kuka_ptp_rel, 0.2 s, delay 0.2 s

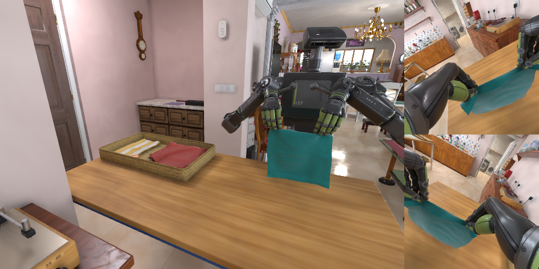R joints 41 32 -30 144 33 -105 59, 407 -109 1063, 21 26 -94, 97 5 23, 0, tips 15 39 125, 22 47 124, 3 50 127, -13 47 121, -27 49 109. L joints 57 27 -52 139 30 -106 76, 410 40 1063, 21 -26 -94, -97 4 -22, 0, tips 16 -40 124, 22 -48 125, 4 -50 126, -12 -47 122, -27 -49 110. Torso joints 444. Base. Camera 1284 -21 1295, -85 -44 -31, -46 89 -1

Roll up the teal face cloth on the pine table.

L: GRIP(0.5)
